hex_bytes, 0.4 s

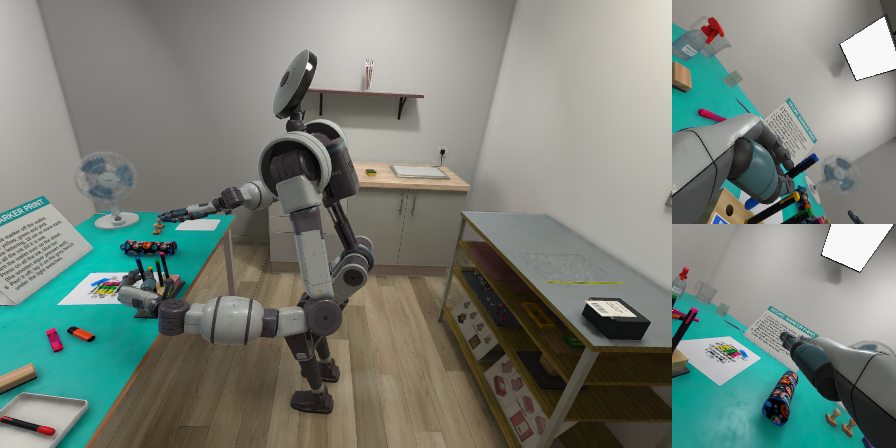R -644 683 1330, -43 89 -16, -86 -45 -23, 36, tips 73 128 92, 38 178 119, 6 189 126. L -628 646 919, -34 0 94, 94 0 34, 7, tips 22 -42 154, 33 -70 155, 9 -69 155. Base. Camera 810, 2 42 91, 100 -5 0

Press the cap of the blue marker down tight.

C7F8FB96981287B704B3F80080080080080080080080080073C7FC81A800800800FFF800800800800800800800800800800800800
